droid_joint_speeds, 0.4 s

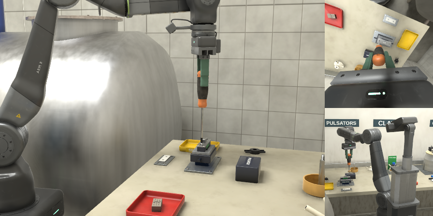R joints -23 30 56 0 94 7, 581 145 251, 1 0 -100, -27 96 0, 31. Torso joints 318. Camera 661 -903 367, -18 97 -18, 98 18 0

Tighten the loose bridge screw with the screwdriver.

[0.01, 0.01, -0.02, 0.02, 0.02, -2.15, 0.86, 0.000]
